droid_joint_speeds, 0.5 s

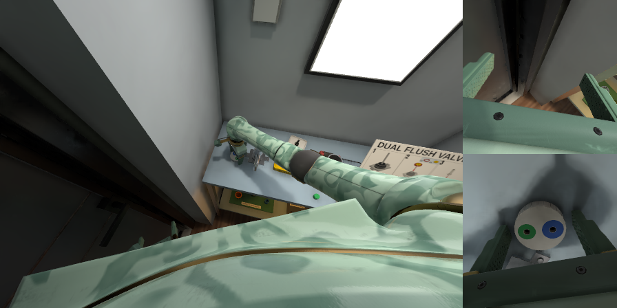R joints 41 7 -48 54 62 -96 137, 487 -123 15, 0 0 -100, 97 24 0, 77. L joints -43 19 -23 113 -52 -48 -83, 211 242 23, 76 20 -61, 25 -97 0, 110. Torso joints 497. Base. Camera 93 -14 671, 53 -11 -84, -21 -98 0

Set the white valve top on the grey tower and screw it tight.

[0.00, 0.00, 0.01, 0.00, 0.00, 0.02, -0.02, 0.54, 0.00, 0.00, 0.00, 0.00, 0.00, 0.00, 0.00, 0.00, 0.000, 0.000, 0.000, 0.000]
